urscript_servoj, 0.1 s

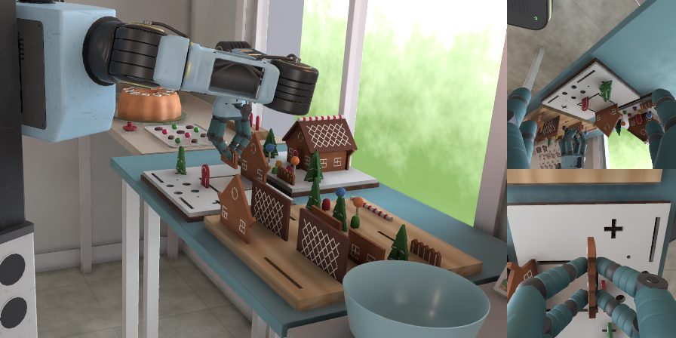R joints 75 47 -78 108 -100 94 90, 453 -175 954, 0 -1 -100, -86 51 -1, 2, tips 19 -9 131, 19 9 131, -19 9 130, -19 -9 130. L joints 116 83 -110 124 -66 66 51, 414 220 1057, 16 -51 -85, 97 25 3, 112, tips 19 66 131, 19 -66 131, -19 -66 131, -19 66 131. Torso joints 719. Base. Camera -769 -978 1352, 82 49 -29, 53 -85 6
servoj([1.3045, 0.8284, -1.3579, 1.8875, -1.7466, 1.6469, 1.5684]) # right
rq_move(251) # right
set_thumb([0.019, -0.009, 0.131]) # right
set_index([0.019, 0.009, 0.131]) # right
set_middle([-0.019, 0.009, 0.130]) # right
set_ring([-0.019, -0.009, 0.130]) # right
servoj([2.0329, 1.4525, -1.9281, 2.1598, -1.1520, 1.1596, 0.8901]) # left
rq_move(0) # left
set_thumb([0.019, 0.066, 0.131]) # left
set_index([0.019, -0.066, 0.131]) # left
set_middle([-0.019, -0.066, 0.131]) # left
set_ring([-0.019, 0.066, 0.131]) # left
set_torso([0.719])
set_base([0.000, 0.000, 0.0000])

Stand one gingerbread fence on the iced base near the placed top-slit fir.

servoj([1.3259, 0.6227, -1.3946, 1.8172, -1.7643, 1.6504, 1.7030]) # right
rq_move(255) # right
set_thumb([0.019, 0.000, 0.127]) # right
set_index([0.019, -0.005, 0.125]) # right
set_middle([-0.019, -0.001, 0.126]) # right
set_ring([-0.019, 0.002, 0.125]) # right
servoj([2.0308, 1.4542, -1.9299, 2.1604, -1.1527, 1.1566, 0.8875]) # left
set_torso([0.720])
set_base([0.000, 0.000, 0.0002])
